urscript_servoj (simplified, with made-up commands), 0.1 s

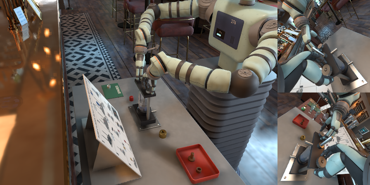R joints 70 50 -74 101 90 -53 21, 479 -66 211, -1 -2 -100, 50 86 -2, 38, tips 13 14 105, 20 64 105, 5 64 105. L joints 65 45 -63 92 107 -65 -8, 481 60 212, 0 1 -100, -21 98 1, 38, tips 13 -14 104, 20 -64 105, 5 -64 105. Torso joints 351. Base. Camera 783 818 750, -26 -78 -56, -95 31 1
right: servoj([1.2282, 0.8763, -1.2905, 1.7569, 1.5749, -0.9274, 0.3603])
right: rq_move(135)
right: set_thumb([0.013, 0.014, 0.105])
right: set_index([0.020, 0.064, 0.105])
right: set_middle([0.005, 0.064, 0.105])
left: servoj([1.1287, 0.7815, -1.1019, 1.6038, 1.8751, -1.1273, -0.1388])
left: rq_move(134)
left: set_thumb([0.013, -0.014, 0.104])
left: set_index([0.020, -0.064, 0.105])
left: set_middle([0.005, -0.064, 0.105])
set_torso([0.351])
set_base([0.000, 0.000, 0.0000])

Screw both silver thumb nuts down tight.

right: servoj([1.2036, 0.8050, -1.2075, 1.5515, 2.0592, -1.0887, -0.3710])
right: rq_move(134)
left: servoj([1.1406, 0.8364, -1.1748, 1.7923, 1.4241, -1.0456, 0.5949])
left: rq_move(133)
